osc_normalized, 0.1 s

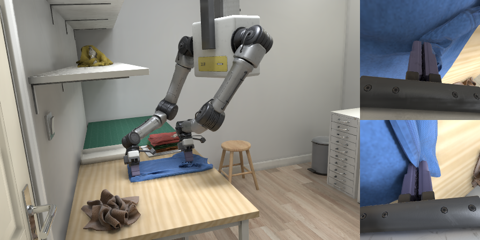R 477 -143 24, 20 53 -82, 30 77 57, 3. L 183 -101 32, 15 39 -91, 32 85 42, 2. Base. Camera 1050 1096 576, -55 -80 -22, -81 58 -6

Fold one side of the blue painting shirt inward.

[-0.002, -0.019, -0.001, 0.000, 0.000, 0.000, 0.99, -0.005, -0.020, -0.007, 0.000, 0.000, 0.000, 0.99, 0.000, 0.000, 0.000]
